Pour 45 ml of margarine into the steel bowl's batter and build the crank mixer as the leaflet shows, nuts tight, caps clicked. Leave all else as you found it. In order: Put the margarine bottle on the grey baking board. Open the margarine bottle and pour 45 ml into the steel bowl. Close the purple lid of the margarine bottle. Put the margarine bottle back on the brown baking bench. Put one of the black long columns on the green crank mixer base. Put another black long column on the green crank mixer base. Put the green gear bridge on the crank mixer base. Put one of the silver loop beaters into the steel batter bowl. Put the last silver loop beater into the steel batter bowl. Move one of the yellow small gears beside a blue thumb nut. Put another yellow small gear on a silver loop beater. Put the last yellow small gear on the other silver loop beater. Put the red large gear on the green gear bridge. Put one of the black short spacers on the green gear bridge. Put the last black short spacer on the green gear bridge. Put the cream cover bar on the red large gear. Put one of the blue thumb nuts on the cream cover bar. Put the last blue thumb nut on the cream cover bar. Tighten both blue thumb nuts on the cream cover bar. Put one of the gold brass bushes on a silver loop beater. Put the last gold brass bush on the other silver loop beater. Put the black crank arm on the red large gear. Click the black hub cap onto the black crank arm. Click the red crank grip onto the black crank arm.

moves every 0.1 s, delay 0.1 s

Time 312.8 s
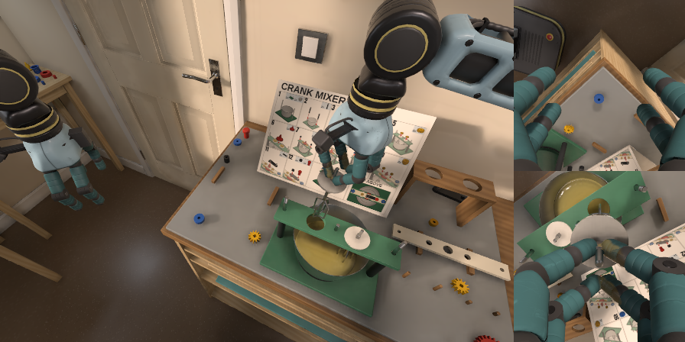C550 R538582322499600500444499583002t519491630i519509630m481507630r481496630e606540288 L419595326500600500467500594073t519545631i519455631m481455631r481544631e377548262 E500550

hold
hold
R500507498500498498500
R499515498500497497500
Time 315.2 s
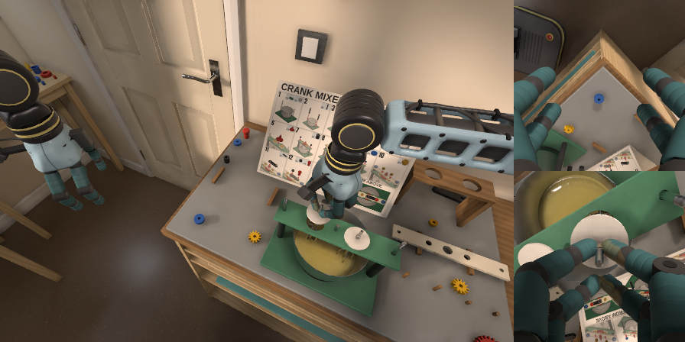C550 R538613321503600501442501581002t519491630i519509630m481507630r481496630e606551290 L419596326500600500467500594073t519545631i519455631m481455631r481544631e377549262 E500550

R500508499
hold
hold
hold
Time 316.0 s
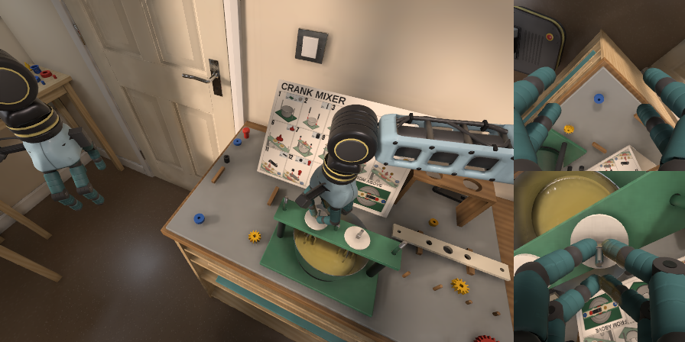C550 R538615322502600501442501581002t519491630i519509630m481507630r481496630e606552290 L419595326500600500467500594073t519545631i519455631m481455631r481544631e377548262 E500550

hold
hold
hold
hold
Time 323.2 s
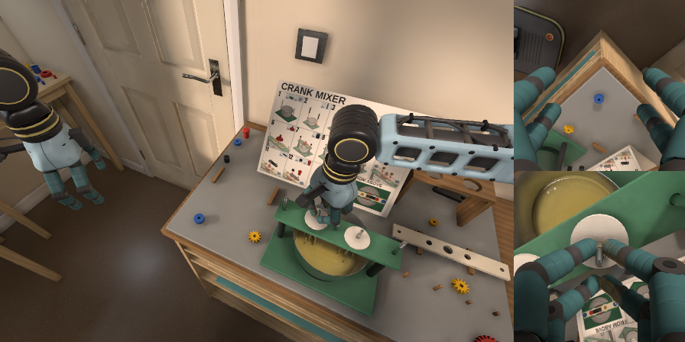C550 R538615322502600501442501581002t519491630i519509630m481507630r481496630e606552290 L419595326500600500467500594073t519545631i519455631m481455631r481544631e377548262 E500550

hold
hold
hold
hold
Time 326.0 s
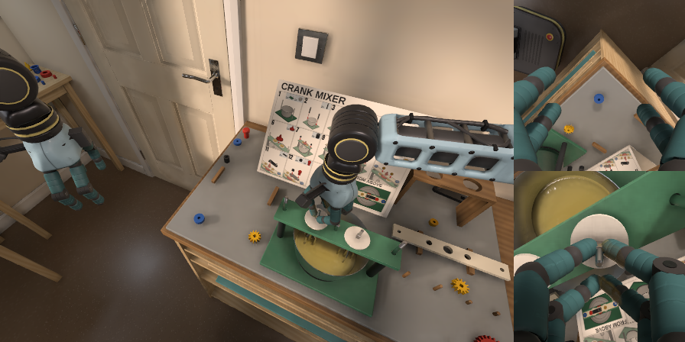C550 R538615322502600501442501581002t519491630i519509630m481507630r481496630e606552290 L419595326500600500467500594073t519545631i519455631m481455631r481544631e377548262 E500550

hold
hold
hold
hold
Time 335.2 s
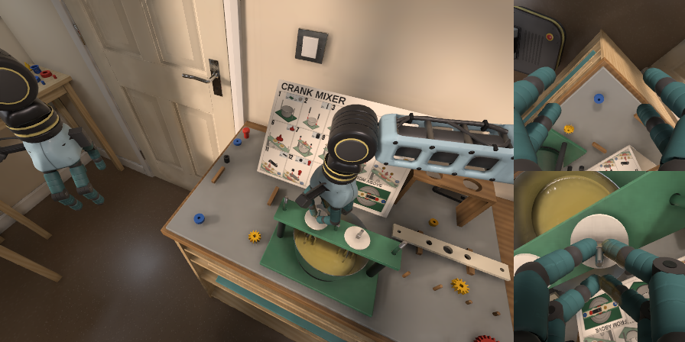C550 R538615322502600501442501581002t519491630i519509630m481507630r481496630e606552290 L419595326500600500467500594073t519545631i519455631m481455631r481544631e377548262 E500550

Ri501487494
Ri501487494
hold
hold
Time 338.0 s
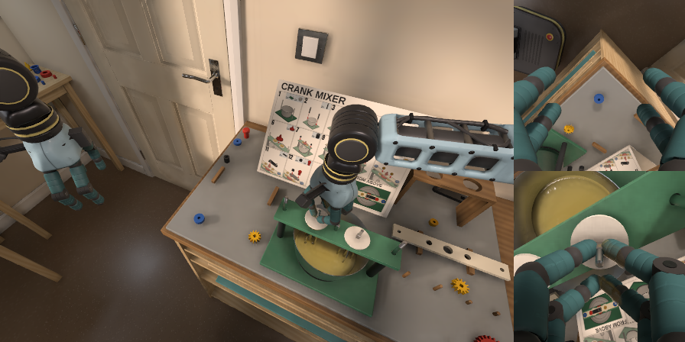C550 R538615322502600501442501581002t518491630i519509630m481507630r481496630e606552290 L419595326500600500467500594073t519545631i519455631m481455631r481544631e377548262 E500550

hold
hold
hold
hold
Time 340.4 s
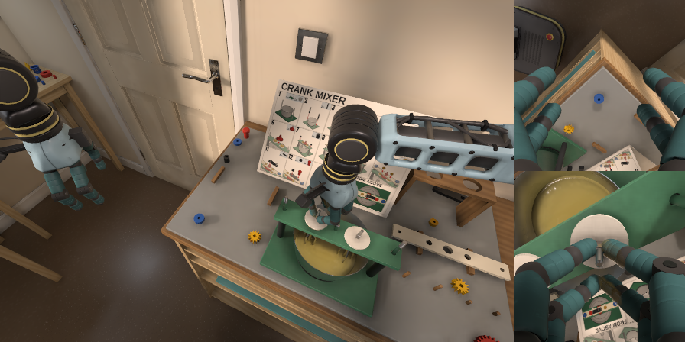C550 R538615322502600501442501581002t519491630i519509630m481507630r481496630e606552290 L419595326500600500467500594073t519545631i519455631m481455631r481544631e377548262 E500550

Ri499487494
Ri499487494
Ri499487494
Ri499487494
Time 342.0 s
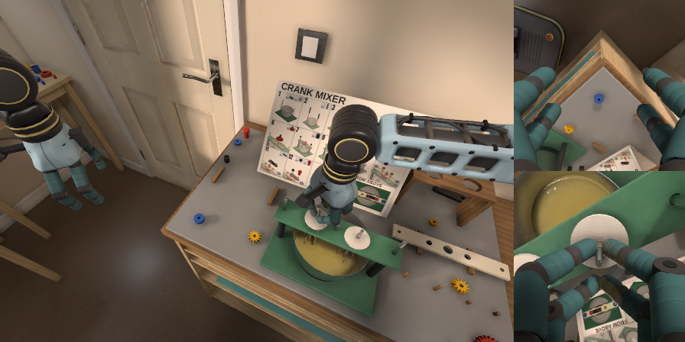C550 R538615322502600501442501581002t519491630i519509630m481507630r481496630e606552290 L419595326500600500467500594073t519545631i519455631m481455631r481544631e377548262 E500550

hold
hold
hold
hold
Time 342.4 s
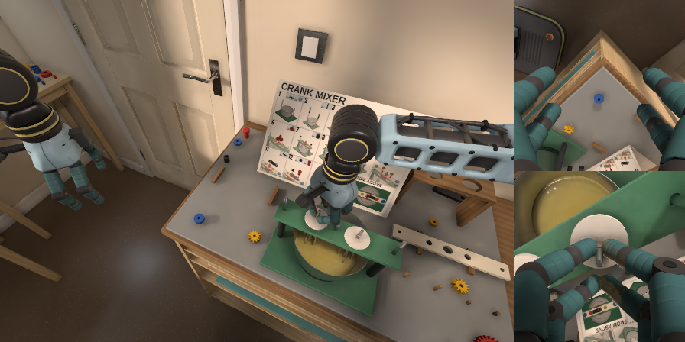C550 R538615322502600501442501581002t519491630i519509630m481507630r481496630e606552290 L419595326500600500467500594073t519545631i519455631m481455631r481544631e377548262 E500550

hold
hold
hold
hold
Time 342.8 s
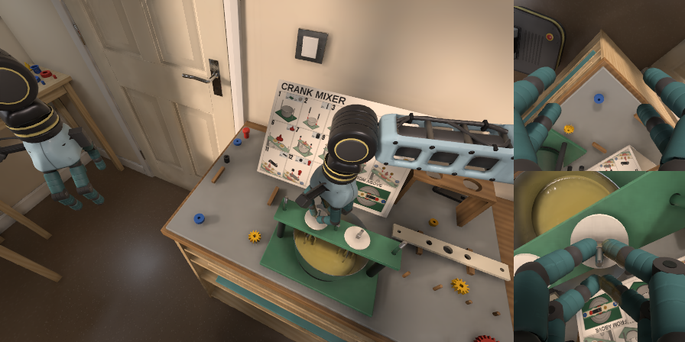C550 R538615322502600501442501581002t519491630i519509630m481507630r481496630e606552290 L419595326500600500467500594073t519545631i519455631m481455631r481544631e377548262 E500550

hold
hold
hold
hold
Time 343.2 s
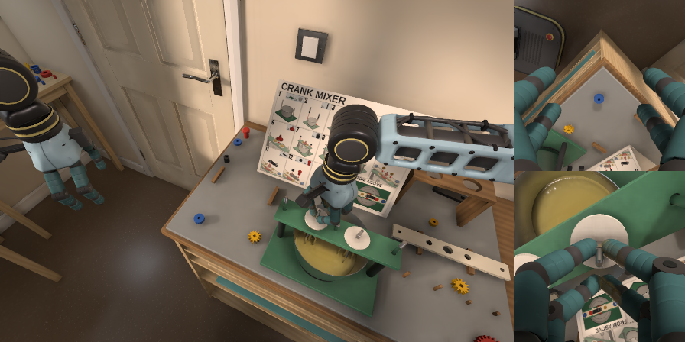C550 R538615322502600501442501581002t519491630i519509630m481507630r481496630e606552290 L419595326500600500467500594073t519545631i519455631m481455631r481544631e377548262 E500550

hold
hold
hold
hold
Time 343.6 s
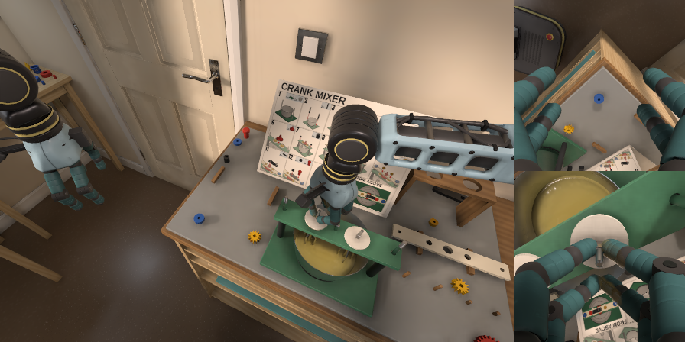C550 R538615322502600501442501581002t519491630i519509630m481507630r481496630e606552290 L419595326500600500467500594073t519545631i519455631m481455631r481544631e377548262 E500550

hold
hold
hold
hold
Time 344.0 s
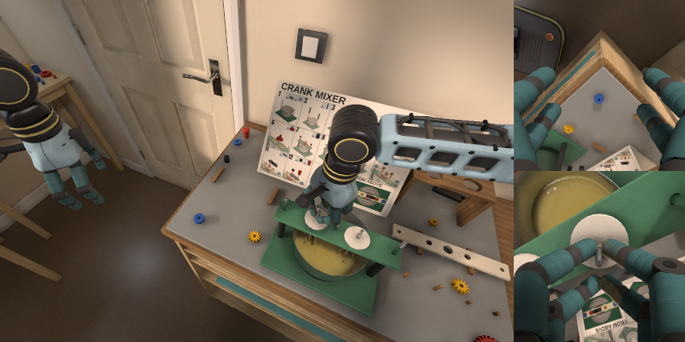C550 R538615322502600501442501581002t519491630i519509630m481507630r481496630e606552290 L419595326500600500467500594073t519545631i519455631m481455631r481544631e377548262 E500550

hold
hold
R501501499
R501503498
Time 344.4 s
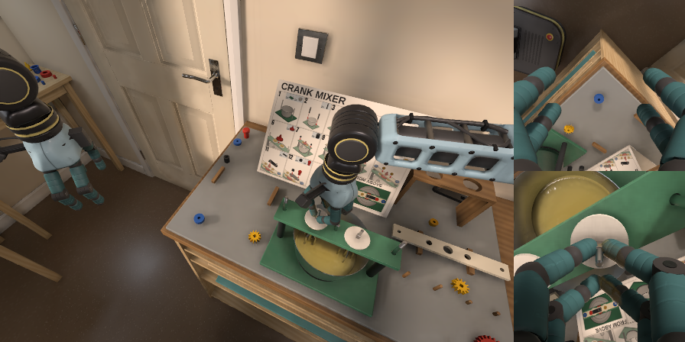C550 R538615322502600501441501581002t519491630i519509630m481507630r481496630e606552290 L419595326500600500467500594073t519545631i519455631m481455631r481544631e377548262 E500550

R501505498
R501506499
R500506499
R500505499
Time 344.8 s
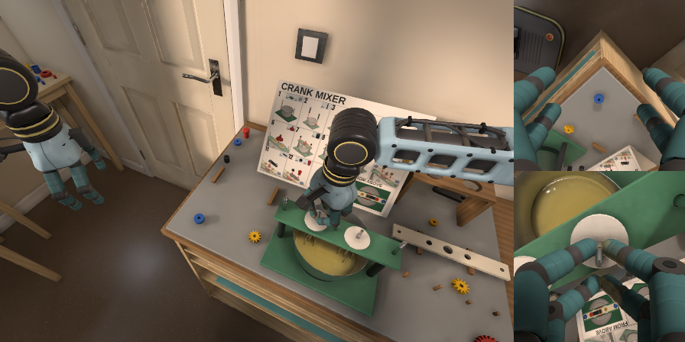C550 R538617322502600501442501581002t519492630i519509630m481507630r481496630e606553290 L419595326500600500467500594073t519545631i519455631m481455631r481544631e377548262 E500550

hold
R501499499
hold
hold
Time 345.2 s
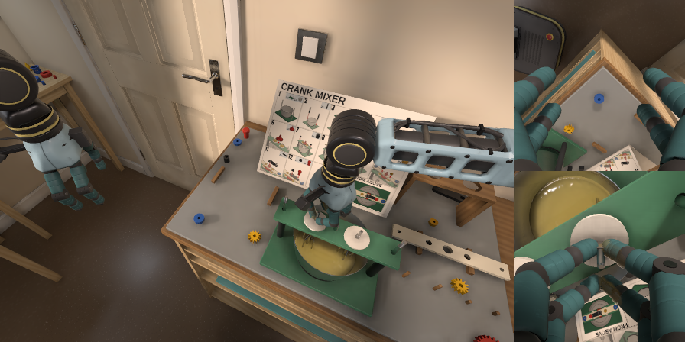C550 R538617322502600501442501581002t519492630i519510630m481507630r481496630e606553290 L419595326500600500467500594073t519545631i519455631m481455631r481544631e377548262 E500550

hold
hold
hold
hold
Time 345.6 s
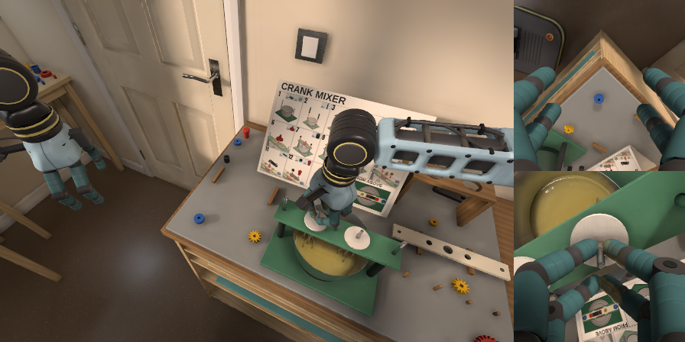C550 R538617322502600501442501581002t519492630i519510630m481507630r481496630e606553290 L419595326500600500467500594073t519545631i519455631m481455631r481544631e377548262 E500550

hold
hold
hold
hold
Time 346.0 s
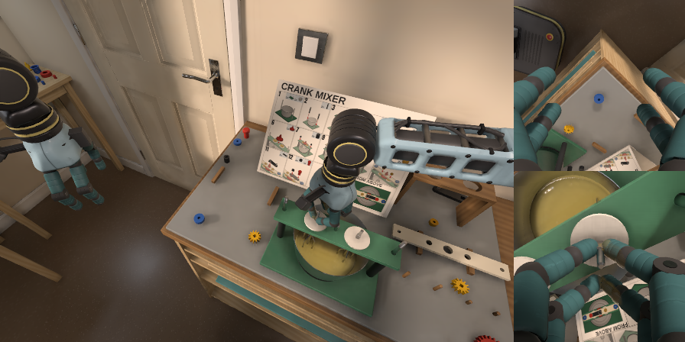C550 R538617322502600501442501581002t519492630i519510630m481507630r481496630e606553290 L419595326500600500467500594073t519545631i519455631m481455631r481544631e377548262 E500550

hold
hold
hold
hold
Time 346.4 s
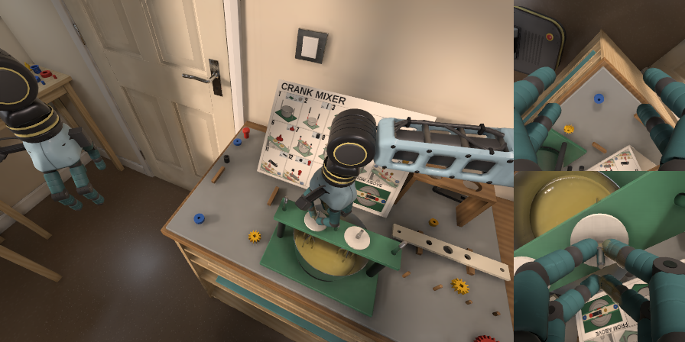C550 R538617322502600501442501581002t519492630i519510630m481507630r481496630e606553290 L419595326500600500467500594073t519545631i519455631m481455631r481544631e377548262 E500550

hold
hold
Ri500485493
hold
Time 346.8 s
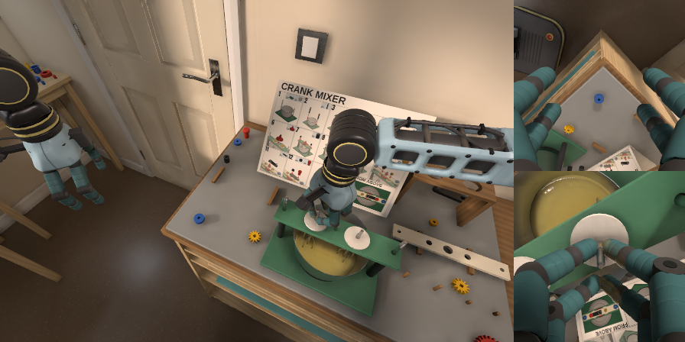C550 R538617322502600501442501581002t519492630i519510630m481507630r481496630e606553290 L419595326500600500467500594073t519545631i519455631m481455631r481544631e377548262 E500550

hold
hold
hold
hold
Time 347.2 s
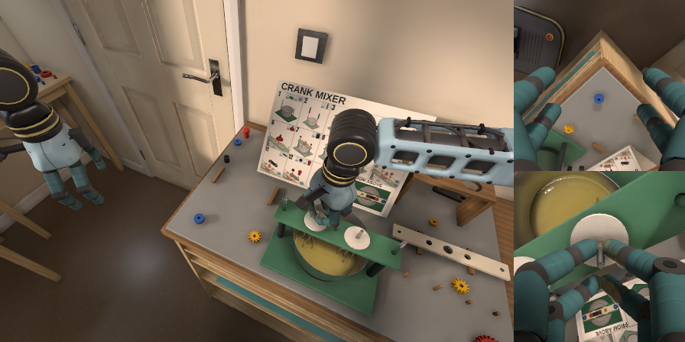C550 R538617322502600501442501581002t519492630i519510630m481507630r481496630e606553290 L419595326500600500467500594073t519545631i519455631m481455631r481544631e377548262 E500550

hold
hold
hold
hold
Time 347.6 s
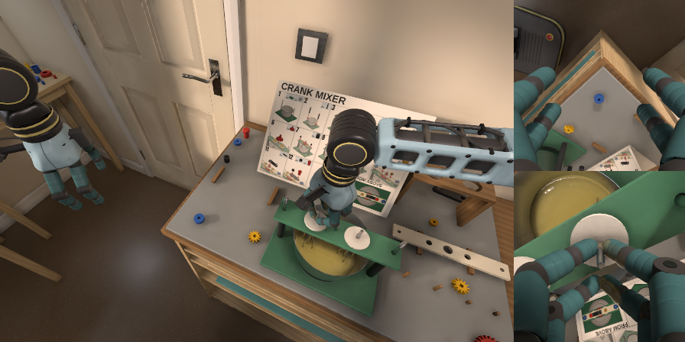C550 R538617322502600501442501581002t519492630i519510630m481507630r481496630e606553290 L419595326500600500467500594073t519545631i519455631m481455631r481544631e377548262 E500550

hold
hold
hold
hold
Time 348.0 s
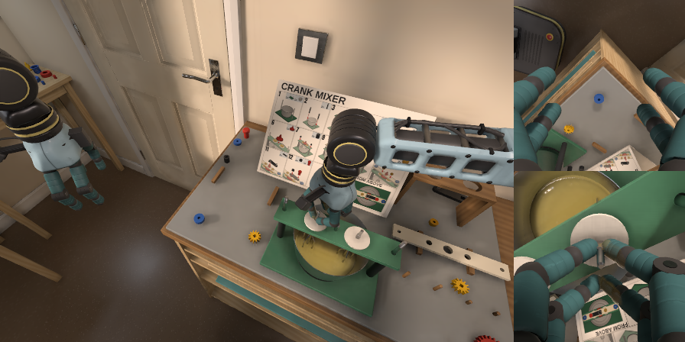C550 R538617322502600501442501581002t519492630i519510630m481507630r481496630e606553290 L419595326500600500467500594073t519545631i519455631m481455631r481544631e377548262 E500550

hold
hold
hold
hold
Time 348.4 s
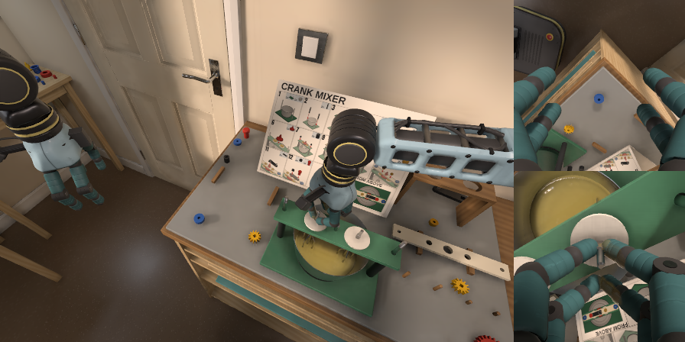C550 R538617322502600501442501581002t519492630i519510630m481507630r481496630e606553290 L419595326500600500467500594073t519545631i519455631m481455631r481544631e377548262 E500550

hold
hold
hold
hold
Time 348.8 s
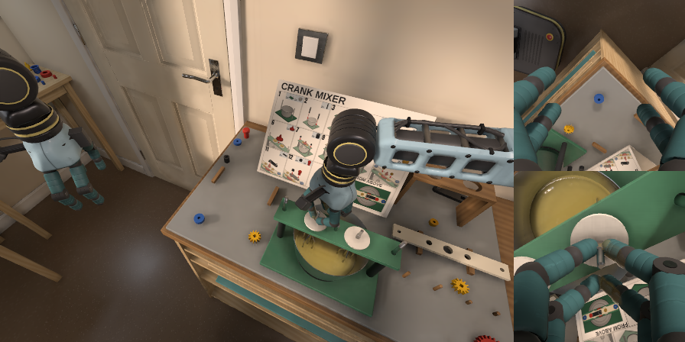C550 R538617322502600501442501581002t519492630i519510630m481507630r481496630e606553290 L419595326500600500467500594073t519545631i519455631m481455631r481544631e377548262 E500550

hold
hold
hold
hold
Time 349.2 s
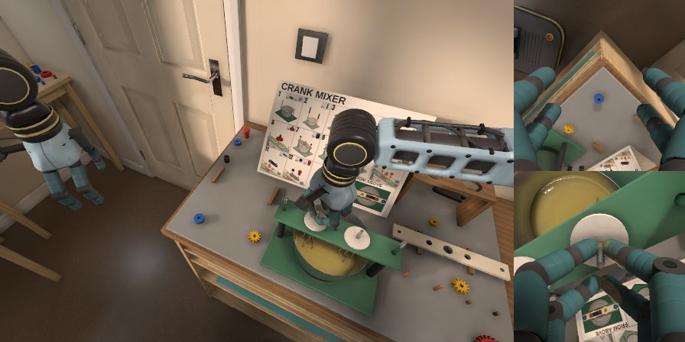C550 R538617322502600501442501581002t519492630i519510630m481507630r481496630e606553290 L419595326500600500467500594073t519545631i519455631m481455631r481544631e377548262 E500550

hold
hold
hold
hold
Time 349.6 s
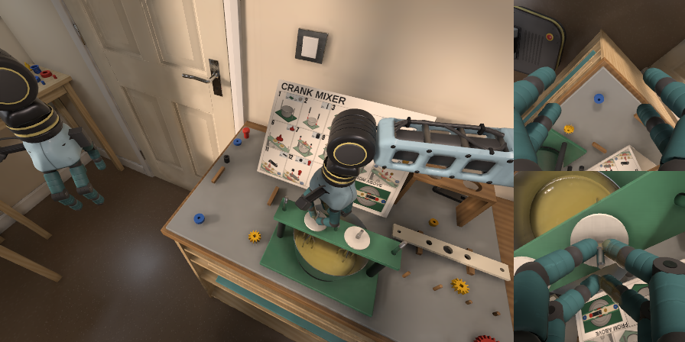C550 R538617322502600501442501581002t519492630i519510630m481507630r481496630e606553290 L419595326500600500467500594073t519545631i519455631m481455631r481544631e377548262 E500550

hold
Rt499508497
hold
hold
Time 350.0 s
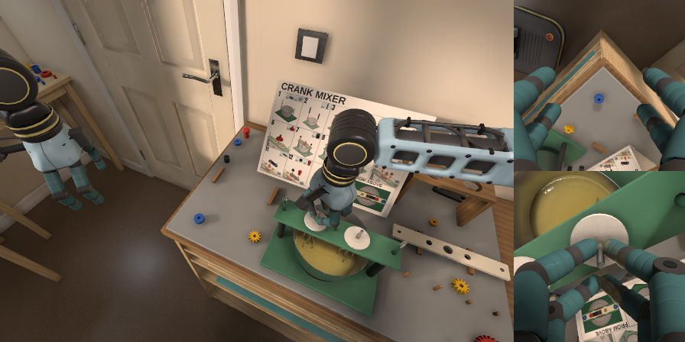C550 R538617322502600501442501581002t519492630i519510630m481507630r481496630e606553290 L419595326500600500467500594073t519545631i519455631m481455631r481544631e377548262 E500550

hold
hold
hold
hold
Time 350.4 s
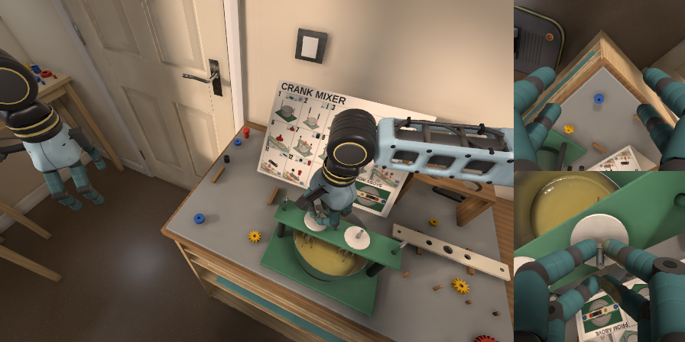C550 R538617322502600501442501581002t518492630i519510630m481507630r481496630e606553290 L419595326500600500467500594073t519545631i519455631m481455631r481544631e377548262 E500550

hold
hold
hold
hold
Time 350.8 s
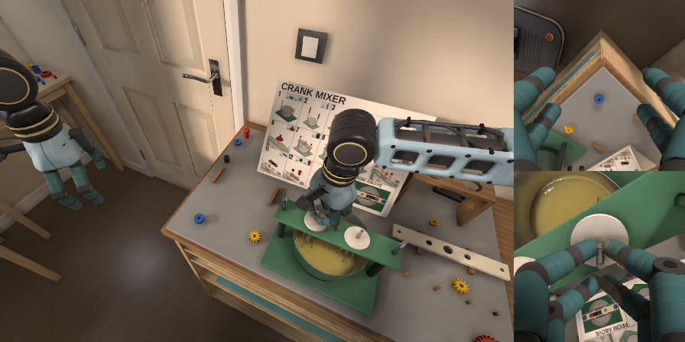C550 R538617322502600501442501581002t518492630i519510630m481507630r481496630e606553290 L419595326500600500467500594073t519545631i519455631m481455631r481544631e377548262 E500550

hold
hold
hold
hold
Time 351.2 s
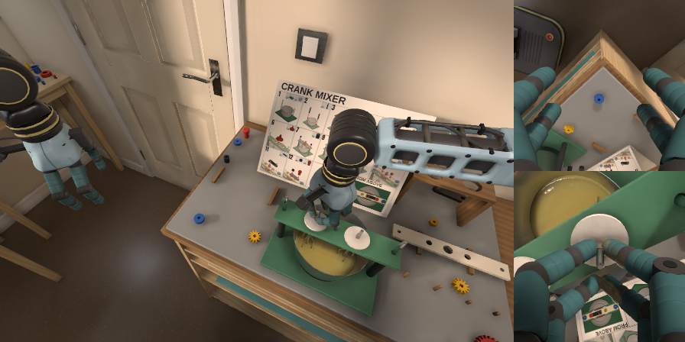C550 R538617322502600501442501581002t518492630i519510630m481507630r481496630e606553290 L419595326500600500467500594073t519545631i519455631m481455631r481544631e377548262 E500550

hold
hold
hold
hold
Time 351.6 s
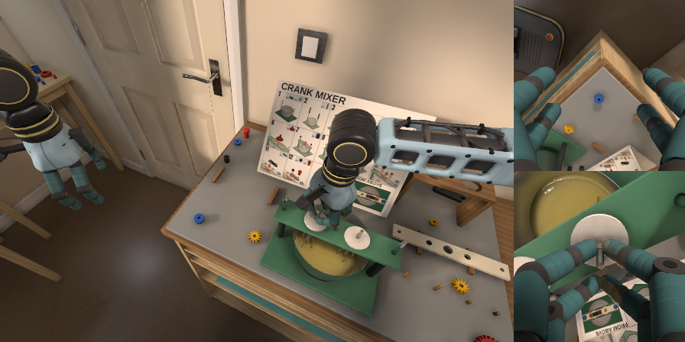C550 R538617322502600501442501581002t518492630i519510630m481507630r481496630e606553290 L419595326500600500467500594073t519545631i519455631m481455631r481544631e377548262 E500550

hold
hold
hold
hold
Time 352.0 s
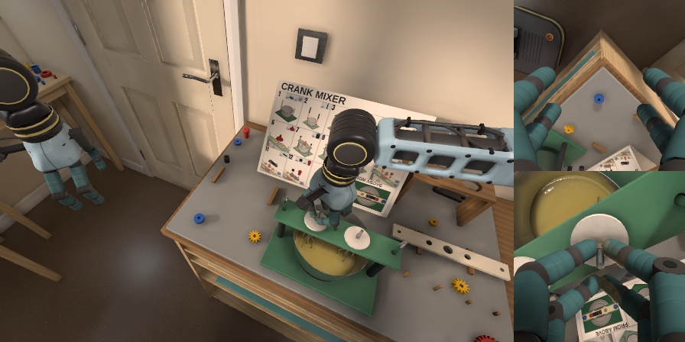C550 R538617322502600501442501581002t518492630i519510630m481507630r481496630e606553290 L419595326500600500467500594073t519545631i519455631m481455631r481544631e377548262 E500550

Rt500508497i499485493
Ri499485493
Ri499485493
Ri499485493
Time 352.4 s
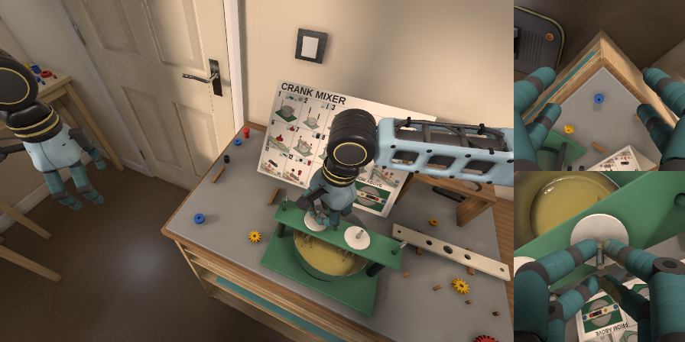C550 R538617322502600501442501581002t518492630i519509630m481507630r481496630e606553290 L419595326500600500467500594073t519545631i519455631m481455631r481544631e377548262 E500550

Ri499485493
Ri498485493
Ri498485493
Ri498485493
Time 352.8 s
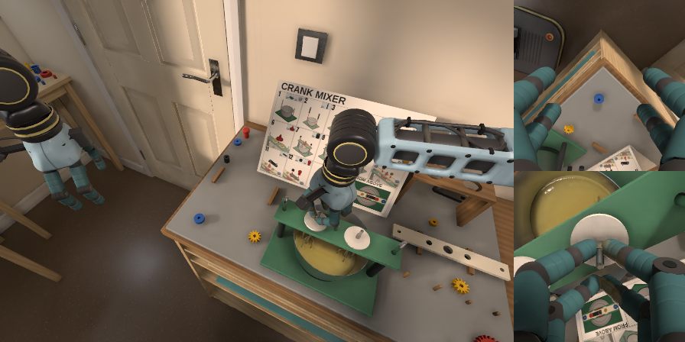C550 R538617322502600501442501581002t518491630i519509630m481507630r481496630e606553290 L419595326500600500467500594073t519545631i519455631m481455631r481544631e377548262 E500550

Ri498485493
Ri498485493
Ri498485493
Ri498485493
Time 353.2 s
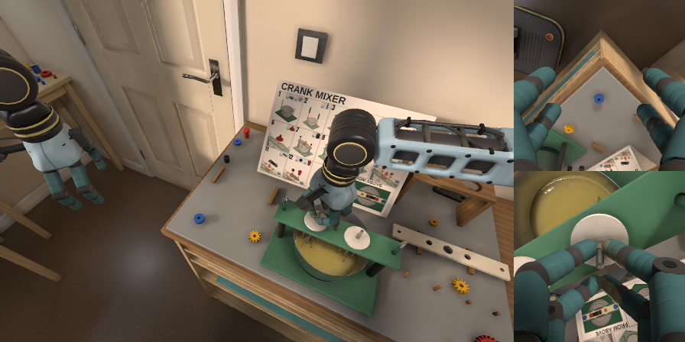C550 R538617322502600501442501581002t518491630i519509630m481507630r481496630e606553290 L419595326500600500467500594073t519545631i519455631m481455631r481544631e377548262 E500550

Ri498485493
Ri498485493
Ri498485493
Ri498485493
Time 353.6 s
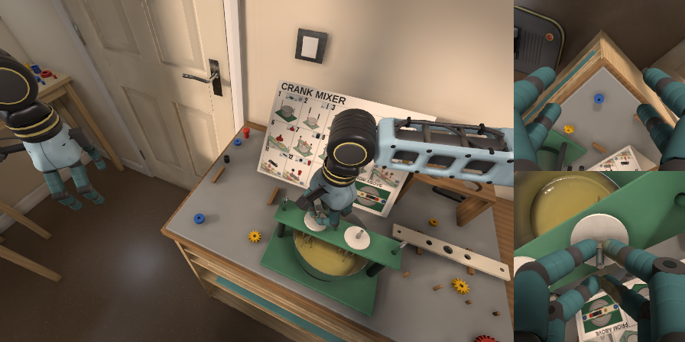C550 R538617322502600501442501581002t518491630i519509630m481507630r481496630e606553290 L419595326500600500467500594073t519545631i519455631m481455631r481544631e377548262 E500550

Ri498485493
Ri498485493
Rt501508497i498485493
Ri498485493
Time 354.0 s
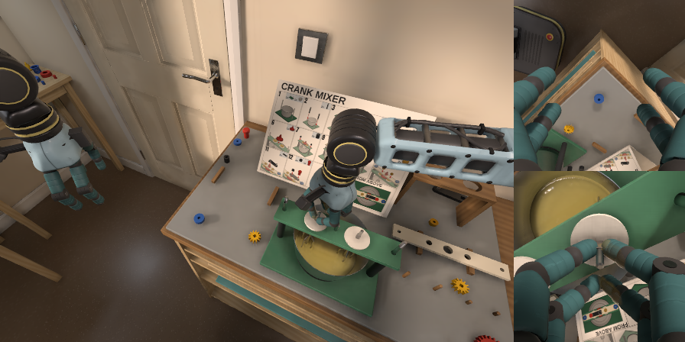C550 R538617322502600501442501581002t519491630i519509630m481507630r481496630e606553290 L419595326500600500467500594073t519545631i519455631m481455631r481544631e377548262 E500550

Ri498485493
Ri498485493
Ri498485493
Ri498485493
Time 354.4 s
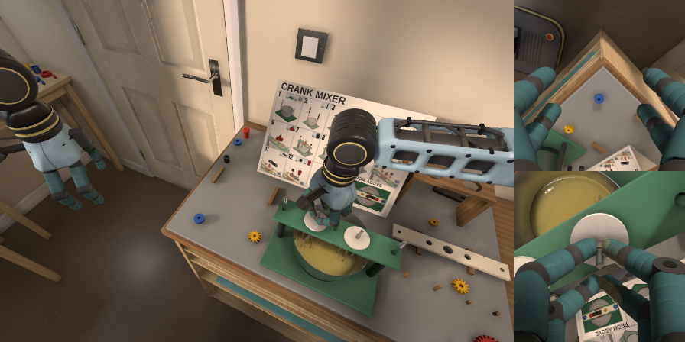C550 R538617322502600501441501581002t519491630i519509630m481507630r481496630e606553290 L419595326500600500467500594073t519545631i519455631m481455631r481544631e377548262 E500550

Ri498485493
Ri498485493
Ri498485493
R501500499501500499500i498485493
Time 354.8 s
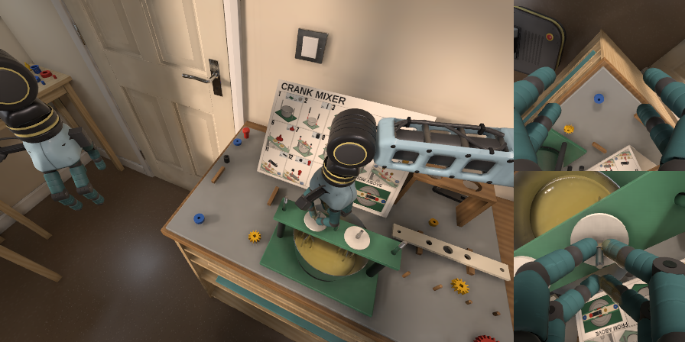C550 R538617322502600501441501581002t519491630i519509630m481507630r481496630e606553290 L419595326500600500467500594073t519545631i519455631m481455631r481544631e377548262 E500550

Ri498485493
R500499499503500498500i498485493
R500499498504500497500i498485493
R499500498504500496500i498485493
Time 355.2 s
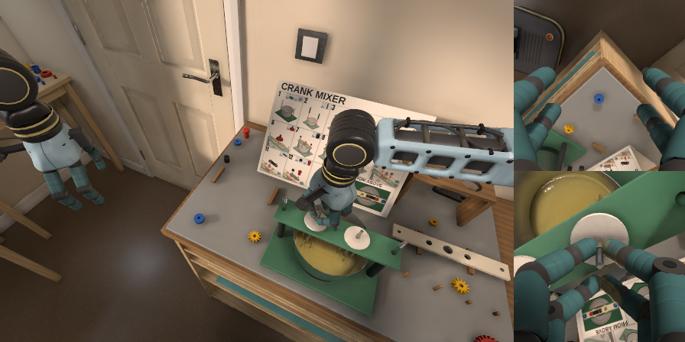C550 R538617322505600504441500581002t520491630i519509630m481507630r481496630e606552290 L419595326500600500467500594073t519545631i519455631m481455631r481544631e377548262 E500550

R499502498503500496500i498485493
R500504498i498485493
R501500499500500500500t499508497i498485493
R501500499500500500500i498485493
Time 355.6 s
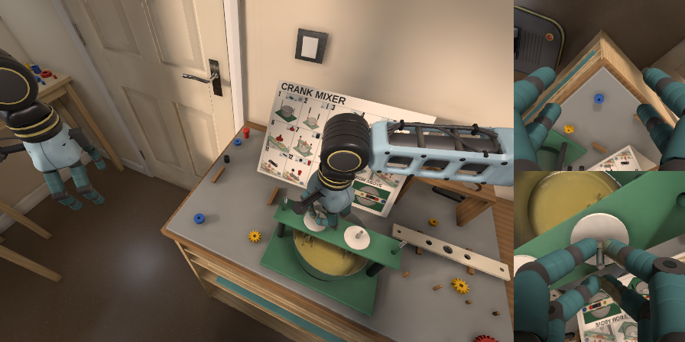C550 R538617322508600506441500581002t519492630i519510630m481507630r481496630e605552291 L419595326500600500467500594073t519545631i519455631m481455631r481544631e377548262 E500550

Ri498485493
Ri498485493
Ri498485493
Ri498485493
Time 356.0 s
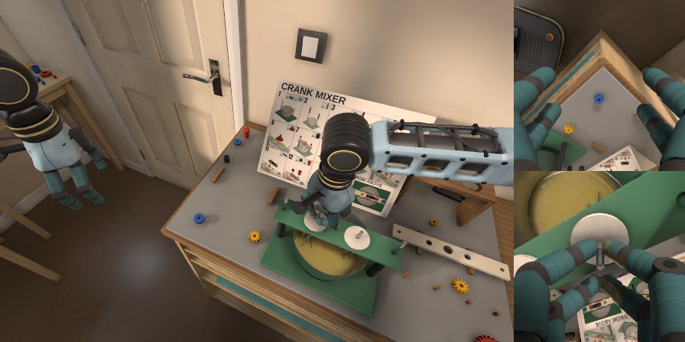C550 R538617321508600506441500581002t519492630i519510630m481507630r481496630e604552291 L419595326500600500467500594073t519545631i519455631m481455631r481544631e377548262 E500550

Ri498485493
Ri498485493
Ri498485493
Ri498485493
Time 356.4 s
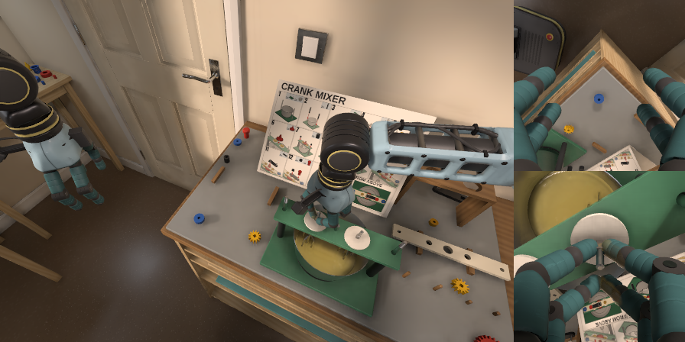C550 R538617322508600506441500581002t519492630i519510630m481507630r481496630e605552291 L419595326500600500467500594073t519545631i519455631m481455631r481544631e377548262 E500550

Ri498485493
Ri498485493
Ri498485493
Ri498485493
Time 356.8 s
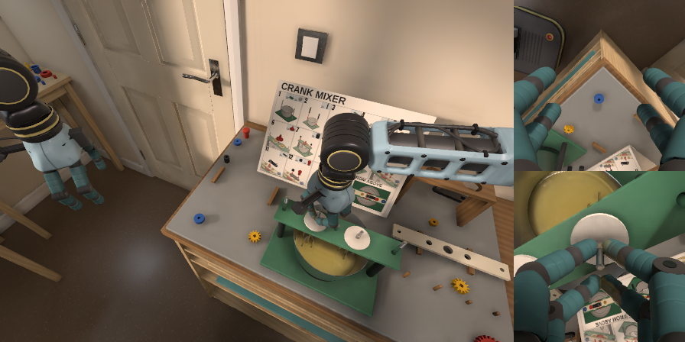C550 R538617322508600506441500581002t519492630i519510630m481507630r481496630e604552291 L419595326500600500467500594073t519545631i519455631m481455631r481544631e377548262 E500550

Ri498485493
Ri498485493
Ri498485493
Ri498485493
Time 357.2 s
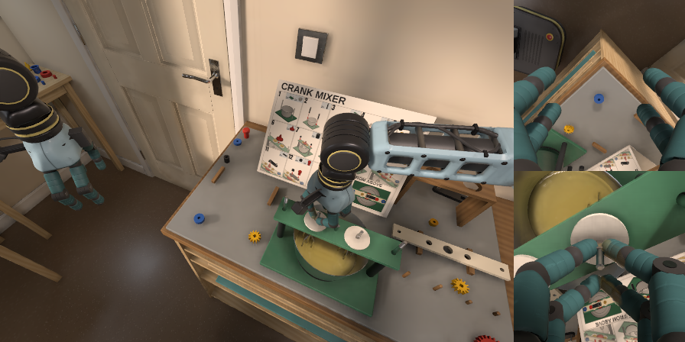C550 R538617322508600506441500581002t519492630i519510630m481507630r481496630e604552291 L419595326500600500467500594073t519545631i519455631m481455631r481544631e377548262 E500550

Ri498485493
Ri498485493
Ri498485493
Ri498485493
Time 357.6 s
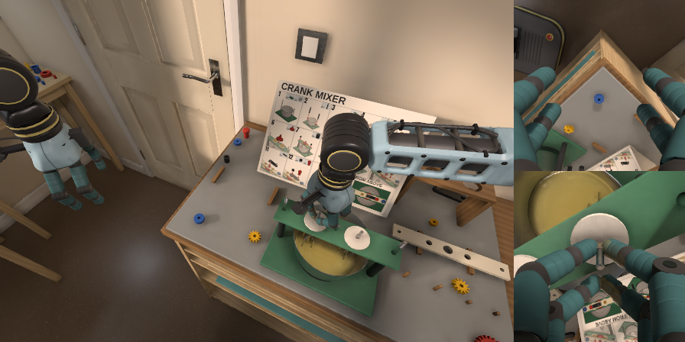C550 R538617322508600506441500581002t519492630i519510630m481507630r481496630e604552291 L419595326500600500467500594073t519545631i519455631m481455631r481544631e377548262 E500550

Ri498485493
Ri498485493
Ri498485493
Ri498485493
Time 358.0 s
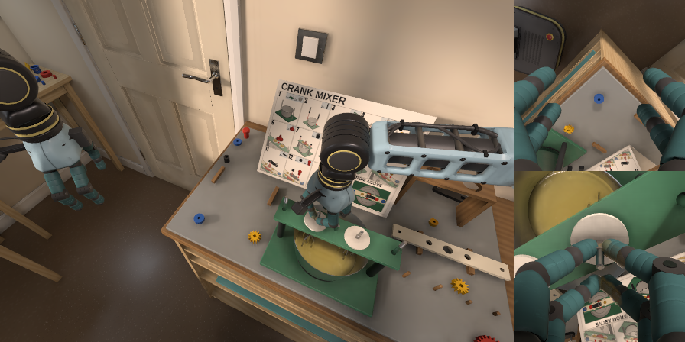C550 R538617322508600506441500581002t519492630i519510630m481507630r481496630e604552291 L419595326500600500467500594073t519545631i519455631m481455631r481544631e377548262 E500550

Ri498485493
Ri498485493
Ri498485493
Ri498484493
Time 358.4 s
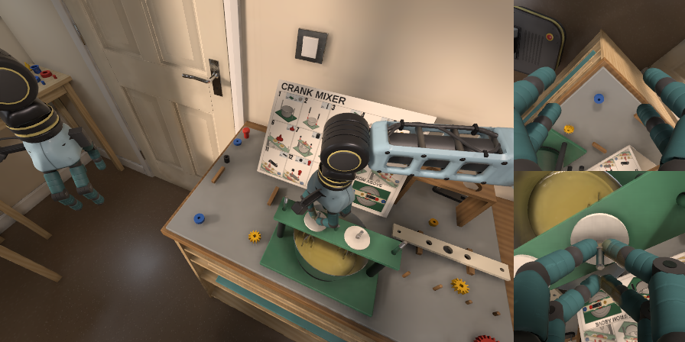C550 R538617322508600506441500581002t519492630i519510630m481507630r481496630e604552291 L419595326500600500467500594073t519545631i519455631m481455631r481544631e377548262 E500550

Ri497484493
Ri497485492
Ri497485492
Ri497485492
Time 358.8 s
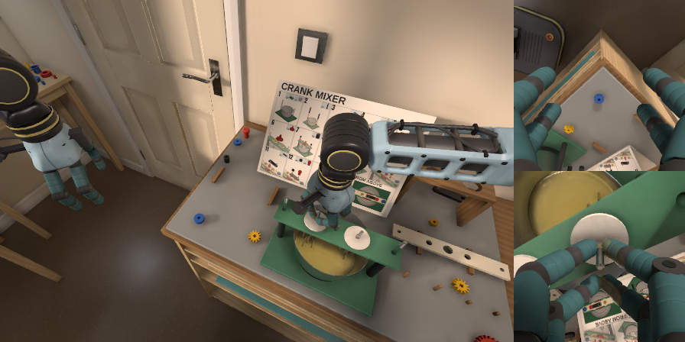C550 R538617322508600506441500581002t519492630i519509630m481507630r481496630e605552291 L419595326500600500467500594073t519545631i519455631m481455631r481544631e377548262 E500550

Ri497485492
Ri497485493
Ri497485493
Ri497485493
